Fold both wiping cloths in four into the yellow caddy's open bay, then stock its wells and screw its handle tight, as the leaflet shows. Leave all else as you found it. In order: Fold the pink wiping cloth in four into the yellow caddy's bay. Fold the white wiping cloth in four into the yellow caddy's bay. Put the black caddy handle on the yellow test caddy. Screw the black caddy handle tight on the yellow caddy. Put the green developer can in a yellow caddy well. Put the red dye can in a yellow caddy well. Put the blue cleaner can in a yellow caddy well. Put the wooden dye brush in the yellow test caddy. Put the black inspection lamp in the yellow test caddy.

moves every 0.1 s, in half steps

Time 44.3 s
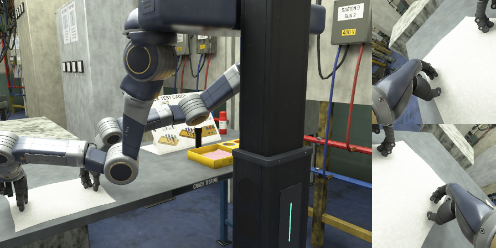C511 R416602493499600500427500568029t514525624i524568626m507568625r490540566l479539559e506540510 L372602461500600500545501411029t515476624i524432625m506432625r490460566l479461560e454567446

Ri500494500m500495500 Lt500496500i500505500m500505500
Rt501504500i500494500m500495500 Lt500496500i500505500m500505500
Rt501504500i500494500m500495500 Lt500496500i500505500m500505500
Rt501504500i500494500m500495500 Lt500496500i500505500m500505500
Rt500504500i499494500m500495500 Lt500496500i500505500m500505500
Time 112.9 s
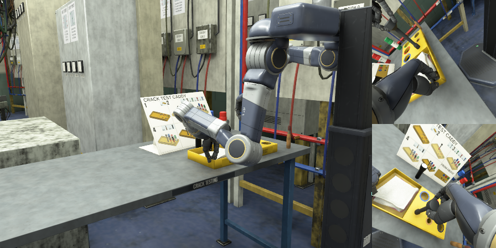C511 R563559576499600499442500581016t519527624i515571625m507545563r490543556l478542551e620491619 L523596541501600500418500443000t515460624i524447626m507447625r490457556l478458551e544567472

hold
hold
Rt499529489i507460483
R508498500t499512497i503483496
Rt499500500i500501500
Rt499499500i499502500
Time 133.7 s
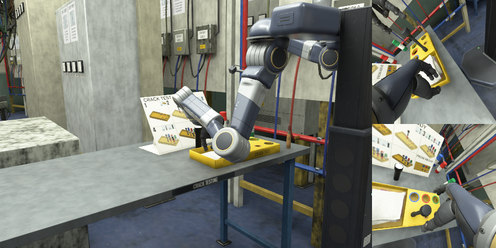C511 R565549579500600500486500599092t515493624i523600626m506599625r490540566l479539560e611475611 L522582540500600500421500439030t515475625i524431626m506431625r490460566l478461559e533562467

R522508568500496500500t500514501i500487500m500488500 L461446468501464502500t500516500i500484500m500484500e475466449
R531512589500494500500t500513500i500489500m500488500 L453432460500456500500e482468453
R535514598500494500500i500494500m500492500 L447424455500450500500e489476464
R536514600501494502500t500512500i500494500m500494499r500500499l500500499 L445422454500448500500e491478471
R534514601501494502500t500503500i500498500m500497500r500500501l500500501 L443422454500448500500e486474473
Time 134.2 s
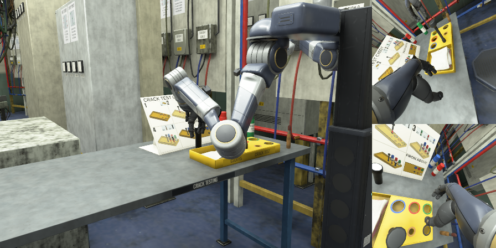C511 R573553604499600500480500598059t515511624i523585625m506585625r490540565l479539559e634474620 L507563528500600500455500411056t515488625i524418625m506418625r490460566l478461559e529554456

R532512601500494500500t500506500i500497500m500497500r500500501l500500501 L442420452500448500500e481470472
R531514599500494500500t501520497i500489499m500489498r500500498l500500498 L442422452500448500500e479466471
R531514599502494501500t500504500i500498500m500498500r500500499l500500499e584530509 L442422452498448501500
R531514599502494501500t499493500m500502501r500500501 L448428457498452501500
R534514601501494502500t499488501l500500501 L458440464501460502500
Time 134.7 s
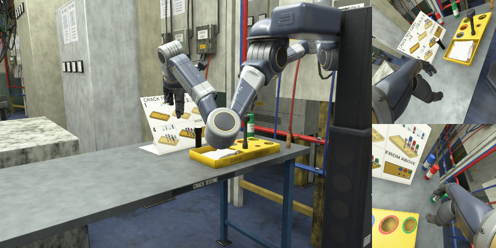C511 R581557631500600500474500597052t515515624i523582625m506582625r490540566l479539559e658478623 L492542516500600499501499400056t515488625i524418625m506418625r490460566l478461559e524544448

R534514601500494500500r500500501 L472460475501472502500
R531512599500496500500e544508493 L488482489
R531512599501496502500e536510494
R532514601502494501500e530514495 L502500499500500500500
R530518587
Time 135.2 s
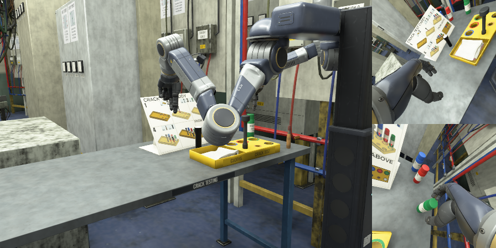C511 R589561659500600500469500595056t515512624i523582625m506582625r490540566l478539559e670481621 L489539514500600500510500400056t515488625i524418625m506418625r490460566l478461559e522541447

R523522564500496500500
R513518538
R504510513
R500502500502500501500
R501498498
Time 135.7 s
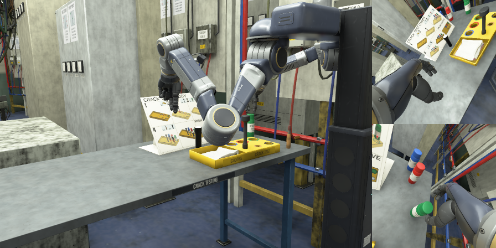C511 R591564666500600500468500595056t515512624i523582625m506582625r490540566l478539559e672485622 L489539514500600500510500400056t515488625i524418625m506418625r490460566l478461559e522541447

hold
hold
hold
R501520498
R501542498e492524507
R502550499e490528507
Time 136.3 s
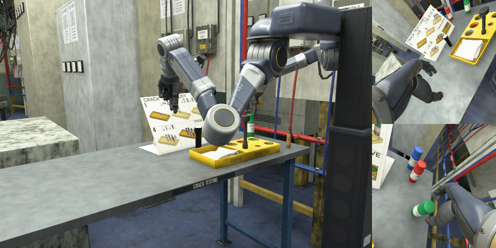C511 R591569666500600500468500595056t515512624i523582625m506582625r490540566l478539559e672488622 L489539514500600500510500400056t515488625i524418625m506418625r490460566l478461559e523541447

R502544499e489526505
R502526499
hold
hold
hold
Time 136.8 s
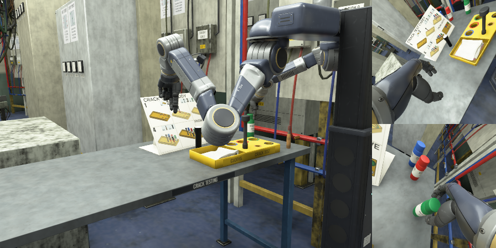C511 R591575666499600500468500595056t515512624i523582625m506582625r490540566l478539559e670491623 L489539514500600500510500400056t515488625i524418625m506418625r490460566l478461559e522542447

Rt500505500i500496500m500496500
Rt500506500i500495500m500495500
Ri500495500m500495500
R501500498t500504500i500495500m500495500
Rt500504500i500495500m500495500
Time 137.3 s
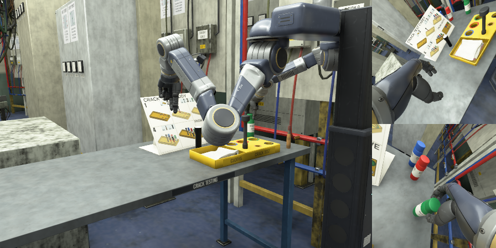C511 R591575666499600500468500595044t515518624i523576626m506576625r490540566l478539559e670491623 L489539514500600500510500400056t515488625i524418625m506418625r490460566l478461559e522542447

Ri500495500m500495500
Rt500504500i500495500m500495500
Rt500504500i500495500m500495500
Rt500501500i500499500m500499500
Rt501517496i499492498m500493497r500500498l500500499
Rt503534489i498484495m500485494r500500497l501500497
Rt505543481i498478493m499480491r500500497
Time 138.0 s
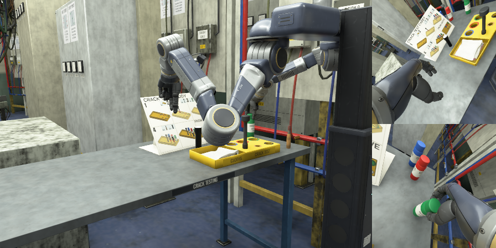C511 R591575666500600500468500595033t515522624i523571625m506570625r490540564l479539558e670491623 L489539514500600500510500400056t515488625i524418625m506418625r490460566l478461559e522542447

Rt505542482r500500497l501501497
R502498499t505542482i497476493m499478491r500500497
Ri497476492m500478491r500500497l500500498
Rr500500497l500500498
hold
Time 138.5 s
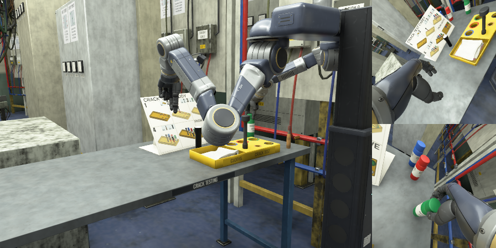C511 R591575666499600500468500595032t515523624i524571625m505570625r490540560l479540554e670492623 L489539514500600500510500400056t515488625i524418625m506418625r490460566l478461559e522542447

R501496498t505542481r500501497l500501498
R500480487
R498464473
R494458445r499501499l500501499
R491462421e499470496
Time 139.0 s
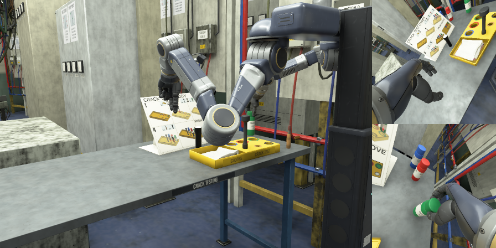C511 R591570662499600500468499595032t515523624i524571625m506570625r490541557l479541552e672488622 L489539514500600500510500400056t515488625i524418625m506418625r490460566l478461559e522542447

R488466410e493472498
R487468408r500501499e489476499
R489468407e485482500
R490468409e482482501
R490468411e476482503
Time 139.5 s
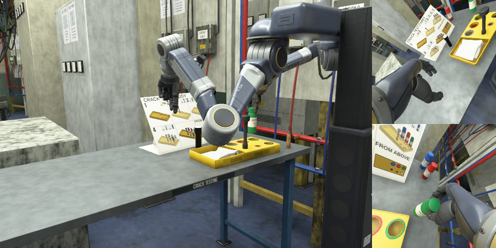C511 R587561636499600501468499595032t515523624i524571625m506570625r490542556l478542551e669481622 L489539514500600500510500400056t515488625i524418625m506418625r490460566l478461559e522542447

R488470412e473502508
R490482417e472522512
R492498429e466526512
R496520457e469524509
R499534482e481524508
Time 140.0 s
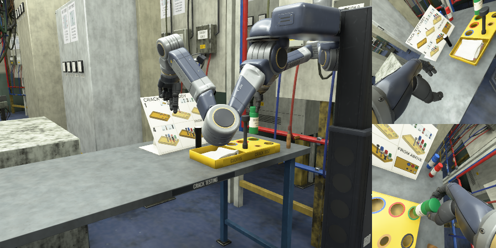C511 R584558617499600501468499595032t515523624i524571625m506570625r490542556l478542551e661485624 L489539514500600500510500400056t515488625i524418625m506418625r490460566l478461559e522542447

R501526496e488516503
R502508499
R504500499
hold
hold
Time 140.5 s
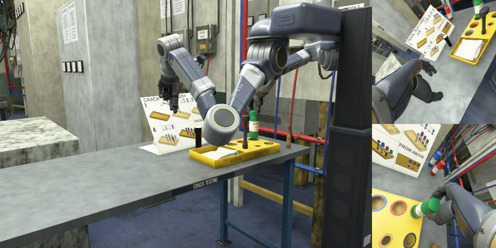C511 R584562616499600500468500595032t515523624i524571625m506570625r490542556l478542551e660487625 L489539514500600500510500400056t515488625i524418625m506418625r490460566l478461559e522542447

hold
R500510500
R499522498
R499528498
R501530498
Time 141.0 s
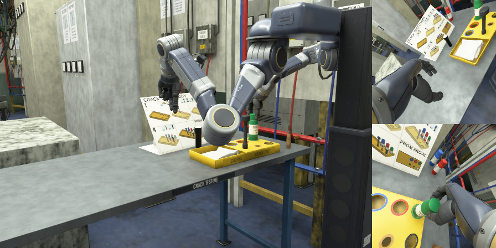C511 R584567616500600500468500595032t515523624i524571625m506570625r490542556l478542551e659490625 L489539514500600500510500400056t515488625i524418625m506418625r490460566l478461559e522542447

R501536498e490522503
R502538499e492524502
R502524499e494512502
hold
hold
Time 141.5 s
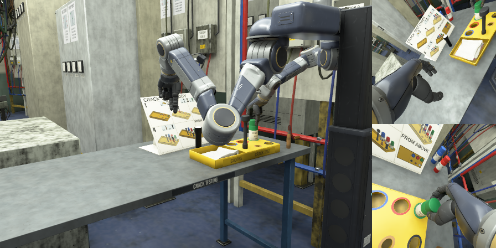C511 R584574616499600500468500595032t515523624i524571625m506570625r490542556l478542551e657494626 L489539514500600500510500400056t515488625i524418625m506418625r490460566l478461559e523541447

hold
R504500499t503533488i498481495m500483494
Rt501512498i499494499m500494499
Rt500499500i500501500m500501500
Rt500498500i500502500m500502500
Rt500498500i500503500m500503500
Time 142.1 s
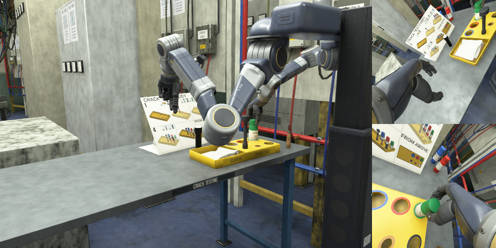C511 R584574616499600500468499595037t515521624i524573626m506572626r490542556l478542551e657495626 L489539514500600500510500400056t515488625i524418625m506418625r490460566l478461559e523541447

Rt500497500i500504500m500503500
Rt500489499i499511499m500511499r500500503l500499501
Rt500490500r500499504l501498505
Rt500494500i500504500m500506500r500500505l500499504
Rm500501500r500500504l500499502
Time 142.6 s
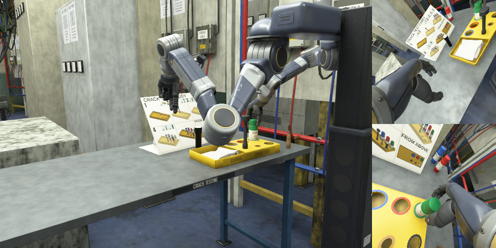C511 R584574616500600500468500595058t515511624i524584625m506583625r490542560l478540555e657495626 L489539514500600500510500400056t515488625i524418625m506418625r490460566l478461559e523541447

Rr500500503l500500502
R502498499t500501500
R502494499r500500502
R501470502501498502500l500500502
R497446511500492500500
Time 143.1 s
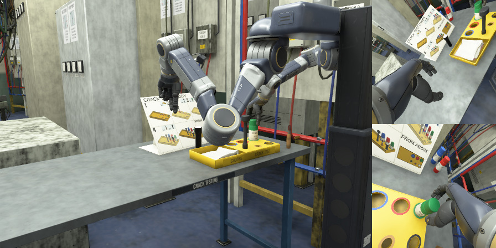C511 R584573616499600500468500595057t515511624i524582626m506583625r490542564l478540557e658493625 L489539514500600500510500400056t515488625i524418625m506418625r490460566l478461559e523541447

R485450542500474500500r500499501e539454491
R473466571500458500500l501500501e546458486
R471482577500454500500r500499501e540470488
R476492566501460502500r500499501l501499501
R487498539501476502500
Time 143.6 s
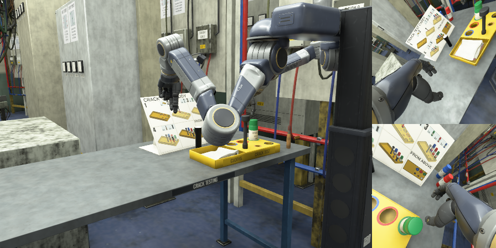C511 R577563632500600500439500579057t515511624i524582626m506583625r490540566l479539559e667484623 L489539514500600500510500400056t515488625i524418625m506418625r490460566l478461559e522542447

hold
R500498500
hold
B501500500
B508497500
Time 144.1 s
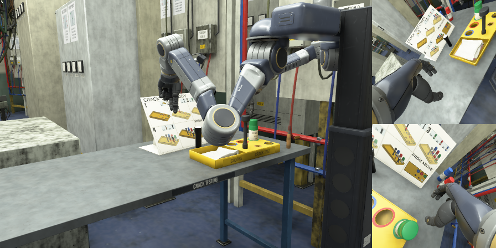C511 R576563634499600500436499577057t515511624i524582626m506583625r490540566l479539560e668484623 L489539514500600500510500400056t515488625i524418625m506418625r490460566l478461559e522542447

B520493500
B533489499
B542486499
B544484499
B539486499
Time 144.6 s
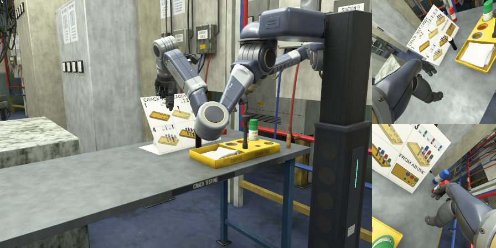C511 R571563652499600500436500577057t515511624i524582626m506583625r490540566l479539560e663485641 L483539533500600500509500400056t515488625i524418625m506418625r490460566l478461559e517542465

B529490499
B516495500
hold
hold
hold
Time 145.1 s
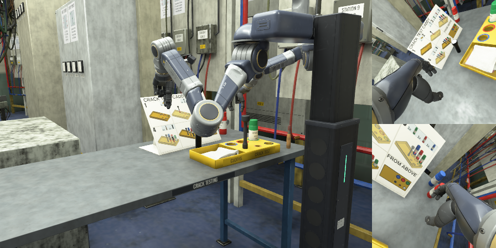C511 R570563659499600500436499577057t515511624i524582626m506583625r490540566l479539560e661484649 L482538540500600500509500400056t515488625i524418625m506418625r490460566l478461559e515542473

hold
hold
hold
hold
hold
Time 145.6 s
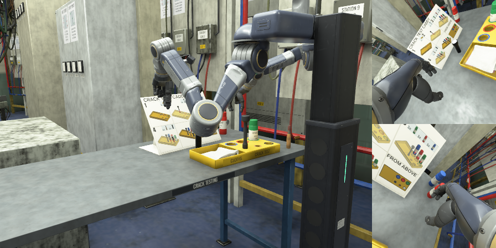C511 R569563660499600500436500577057t515511624i524582626m506583625r490540566l479539560e661484649 L481539541500600499509499400056t515488625i524418625m506418625r490460566l478461559e514542473

hold
R501498502
R491500526500502500500
R478498552500504500500
R470496574500506500500e467504508
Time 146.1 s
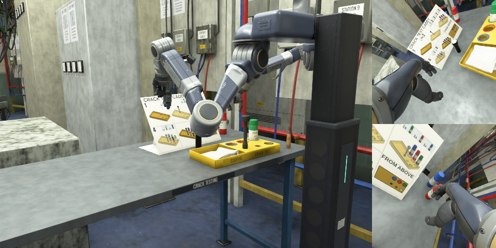C511 R567563666499600500438500578057t515511624i524582626m506583625r490540566l479539560e659485649 L481539541500600500509500400056t515488625i524418625m506418625r490460566l478461559e514542473

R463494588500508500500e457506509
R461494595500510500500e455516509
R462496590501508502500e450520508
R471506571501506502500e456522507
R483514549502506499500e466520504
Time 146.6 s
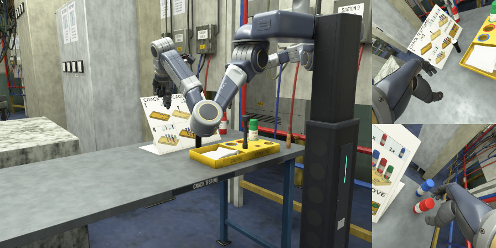C511 R557563689500600499443500582057t515511624i524582626m506583625r490540566l479539560e647489651 L481539541500600500509500400056t515488625i524418625m506418625r490460566l478461559e514542473

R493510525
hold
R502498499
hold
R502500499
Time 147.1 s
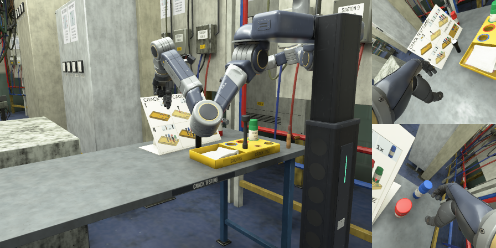C511 R555564692500600500445500583057t515511624i524582626m506583625r490540566l479539560e644490652 L481539541500600500509500400056t515488625i524418625m506418625r490460566l478461559e514542473

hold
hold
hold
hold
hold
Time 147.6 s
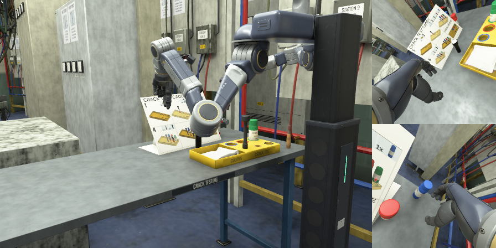C511 R555564692500600500445500583057t515511624i524582626m506583625r490540566l479539560e644491652 L481539541500600500509500400056t515488625i524418625m506418625r490460566l478461559e514542473

hold
R492496481500506500500
R480494462500512500500
R471492444500516500500
R465492431500522500500e451484496
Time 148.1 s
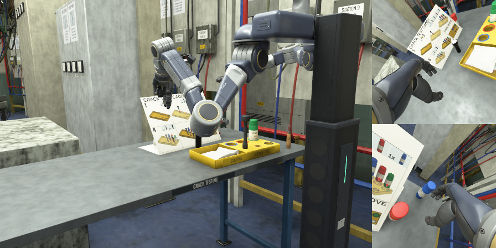C511 R551564685500600500451500587057t515511624i524582626m506583625r490540566l479539560e640489652 L481539541500600500509500400056t515488625i524418625m506418625r490460566l478461559e514542473

R462490428500524500500e444484494
R463492432500522500500e441492492
R472502448500516500500e454500493
R484512467500510500500
R495512485
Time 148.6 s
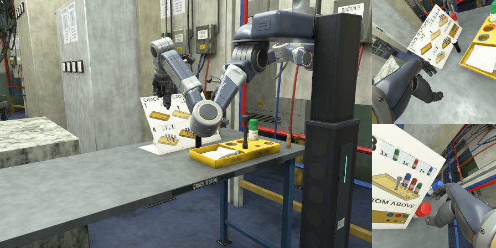C511 R543564670499600500467500594057t515511624i524582626m506583625r490540566l479539560e627488650 L481539541500600500509500400056t515488625i524418625m506418625r490460566l478461559e514542473

R500504494500502500500
hold
hold
hold
R506520498
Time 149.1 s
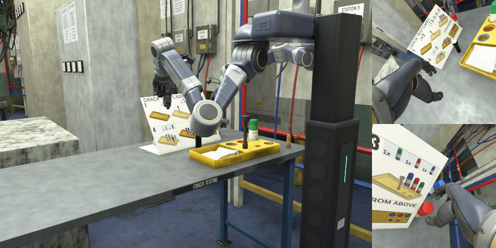C511 R542564669500600500468500595057t515511624i524582626m506583625r490540566l479539560e627488650 L481539541500600500509500400056t515488625i524418625m506418625r490460566l478461559e514542473

R508542500
R508550500
R504544501e494520500
R502526499e491510498
hold
